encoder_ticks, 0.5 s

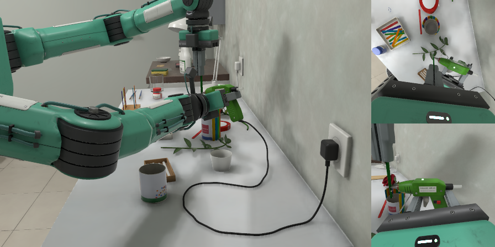R joints 76 4 -92 75 157 25 80, 735 240 182, 68 73 -3, 69 -62 37, 55. L joints 97 45 -82 86 94 -103 -81, 653 293 253, 0 0 -100, 84 -55 0, 1. Torso joints 526. Base. Camera 636 -801 438, -3 95 -30, 100 2 -4
2913,2092,999,2902,3837,2338,2959,55,3152,2556,1120,3024,3115,872,1125,1,526,0,0,2048

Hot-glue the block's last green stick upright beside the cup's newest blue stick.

2912,2091,999,2902,3836,2338,2959,55,3127,2563,1117,3037,3100,895,1127,0,526,0,0,2048
